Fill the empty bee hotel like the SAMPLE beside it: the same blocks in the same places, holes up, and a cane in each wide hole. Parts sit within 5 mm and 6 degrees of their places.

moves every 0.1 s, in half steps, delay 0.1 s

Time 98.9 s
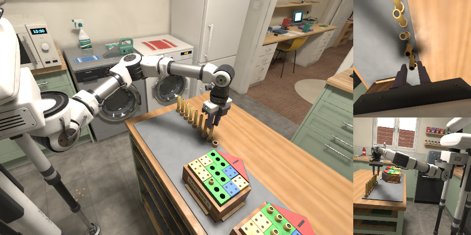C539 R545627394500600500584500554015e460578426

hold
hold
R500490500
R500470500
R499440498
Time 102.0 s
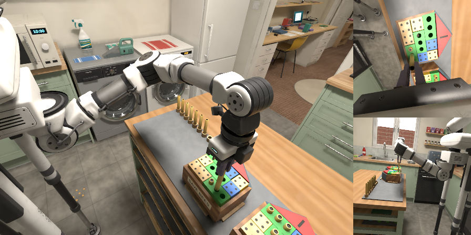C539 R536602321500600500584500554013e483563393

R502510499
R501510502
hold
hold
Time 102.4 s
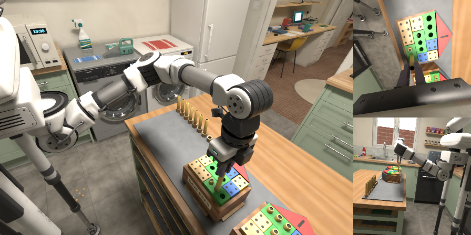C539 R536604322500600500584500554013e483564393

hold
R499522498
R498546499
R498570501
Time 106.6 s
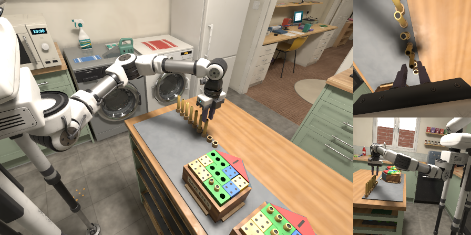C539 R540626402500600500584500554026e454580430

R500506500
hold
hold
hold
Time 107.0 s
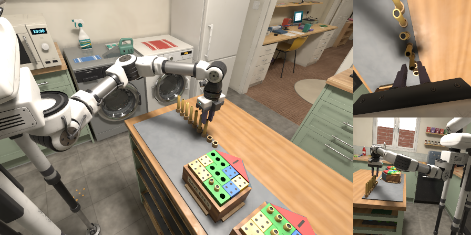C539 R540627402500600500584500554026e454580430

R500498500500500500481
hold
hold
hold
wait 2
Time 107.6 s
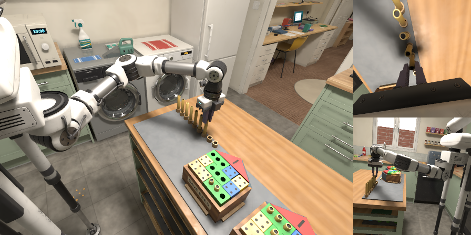C539 R540627402500600500584500554014e454580430

R500490500
R500472500
R500440500
R500410500
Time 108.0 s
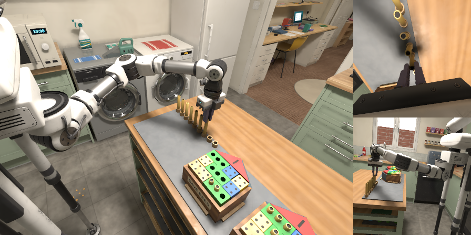C539 R540623402500600500584500554013e454578429

R500390487
R499390469
R498406440
R499432408
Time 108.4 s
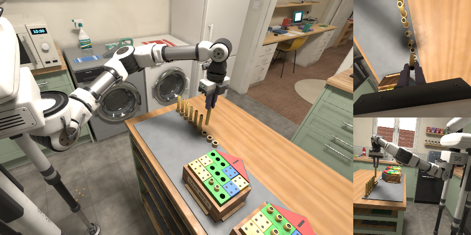C539 R539602398500600500584500554013e457567424

R499460385
R500484375
R499496373
R498502371
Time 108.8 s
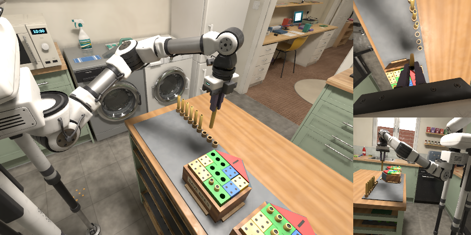C539 R540595375500600500584500554013e464562416

R498500371
R498500371
R498500371
R498502371
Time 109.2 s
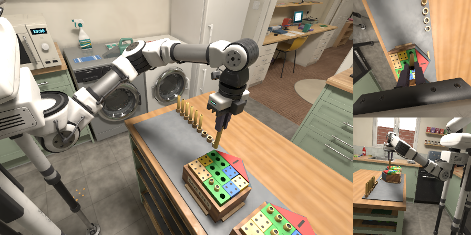C539 R539595349500600500584500554013e474559404

R498502375
R497500382
R499508400
R499520427
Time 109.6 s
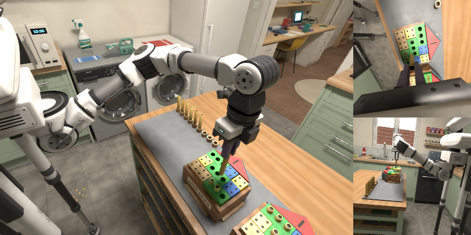C539 R539595324500600500584500554013e482558389

R500528458
R499530484
R501524496
R500516500
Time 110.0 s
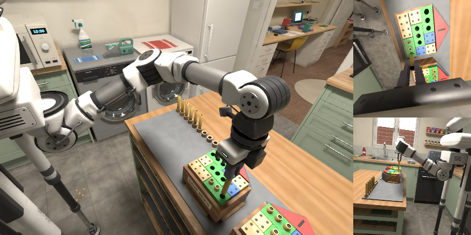C539 R539601316500600500584500554013e485560387

R500510500
hold
hold
hold
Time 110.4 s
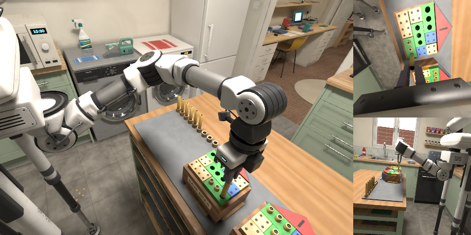C539 R539602316500600500584500554013e485561387

R500502500
R500506500
R500512500
R500510500
hold
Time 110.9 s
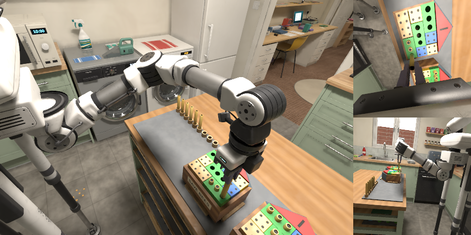C539 R539604316500600500584500554013e485561387

hold
R500504500
R501520502
R501542502499500498500
R501566502
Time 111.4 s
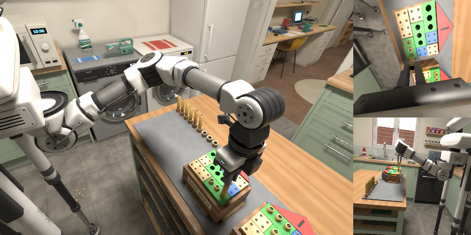C539 R539607316500600500584500554013e486563389

R500578500
R498574501
R498558499
R500534500
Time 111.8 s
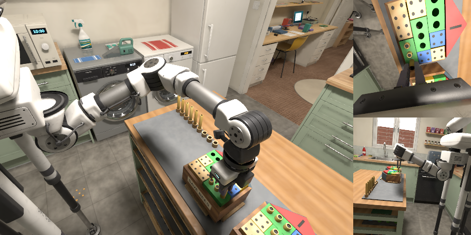C539 R539621316501600500584499554013e487569391

R500518500
hold
hold
R500500500500500500513
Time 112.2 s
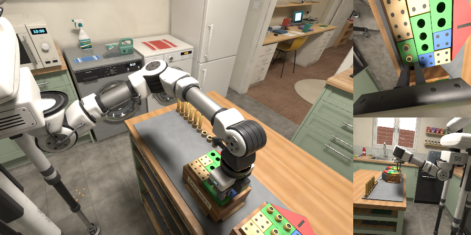C539 R539625316501600500584499554013e487570391

hold
hold
hold
hold
hold
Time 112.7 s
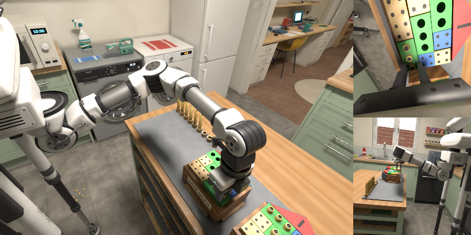C539 R539625316501600500584499554026e487570391

R500498500
R500482500
R501466502
R500462513
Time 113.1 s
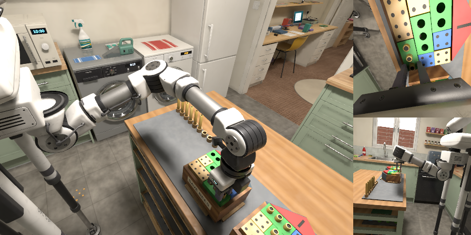C539 R539622316501600500584499554026e487569391

R499470532
R498482563
R496492591
R495500614
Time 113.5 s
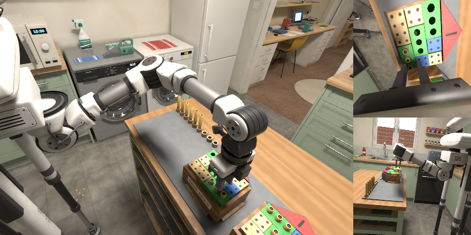C539 R539617325501600500584499554026e482567399

R494502625
R495500627
R495500627e444516569
R495500627501500502500
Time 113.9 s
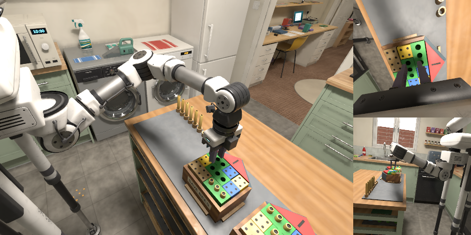C539 R538617350502600499584499554026e470569414

R497500626
R497500626
R495500627
R495500627
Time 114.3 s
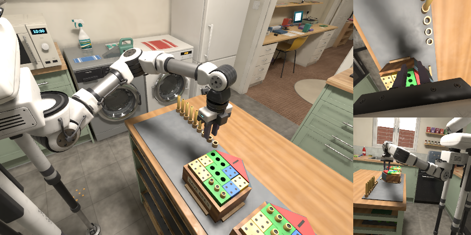C539 R536617376501600500585500553026e458572425

R497500626
R496500618
R497502606
R497508578
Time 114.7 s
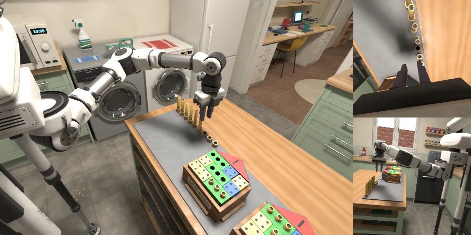C539 R535617400501600499584500554026e449574431

R499516552
R499528525
R500538508
R500538500
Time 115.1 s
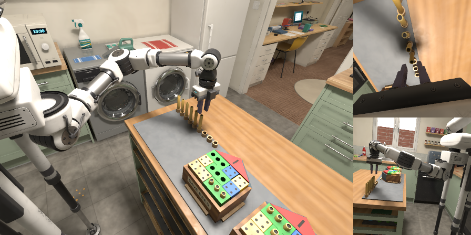C539 R535621410501600500584500553026e447577433

R499530498
R499520498
R499512498
R500506500
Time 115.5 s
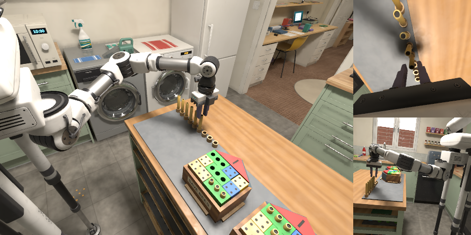C539 R535627410501600500584500554026e447579433

hold
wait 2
R500500500500500500481
hold
hold
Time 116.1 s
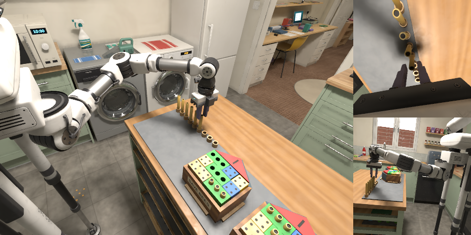C539 R535627410501600500584499554026e447579433

hold
hold
hold
R500488500
R500470500
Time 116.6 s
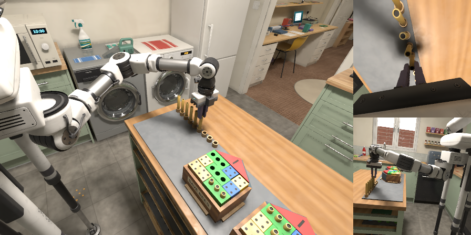C539 R535627410501600500584500554013e447579433

R500442500
R501412498
R502398485
R501400462
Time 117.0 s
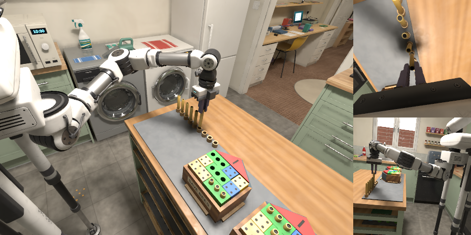C539 R535614409501600500584499554013e448571430

R500420431
R500446404
R501472385
R502490376
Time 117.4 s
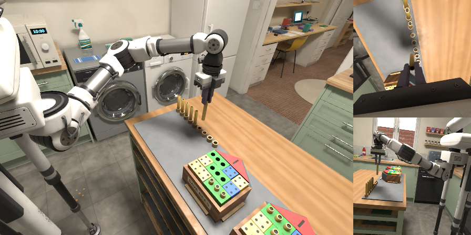C539 R535599394501600500584499554013e453564424

R501498372
R501500372
R501500374
R501502374
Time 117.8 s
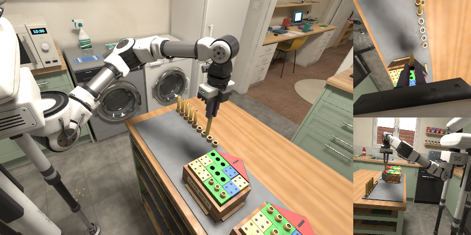C539 R535599369501600500584499554013e463561416

R499502381
R499500394
R500500418
R501502448
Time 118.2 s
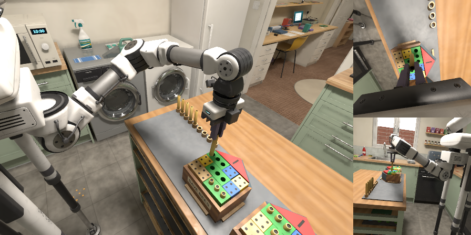C539 R536599346501600500584500553013e472559406

R503508474
R501514489
R499518498
R501516502
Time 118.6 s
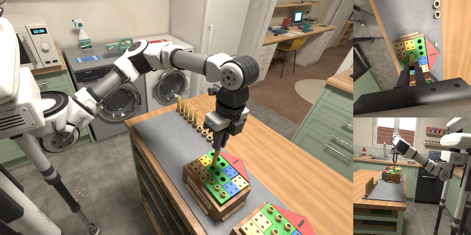C539 R536601340501600500584500554013e473559404

R501510502
hold
hold
hold
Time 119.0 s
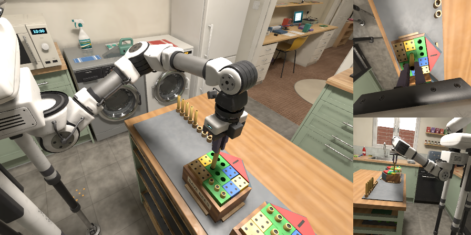C539 R536602340501600500584499554013e473560405

R500502500
R500506500
R500510500
R500510500
hold
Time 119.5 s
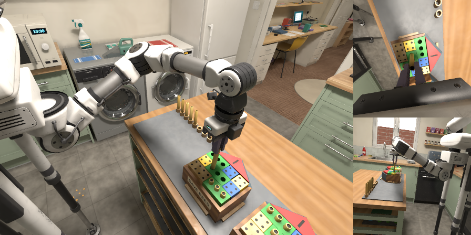C539 R536604340501600500584500554013e473560405

hold
hold
R500520500
R500544500
R500568500
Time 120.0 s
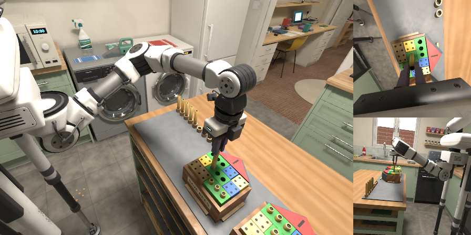C539 R536607340501600500584500554013e474562406

R500578500
R500574500
R500558500
R500534500
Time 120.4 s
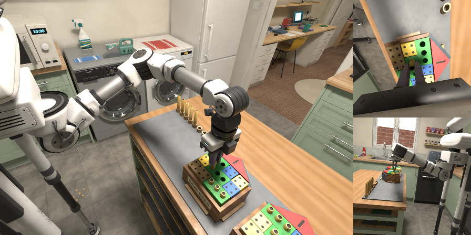C539 R536621340501600500584500554013e475568408

R500516500
R500506500
hold
hold
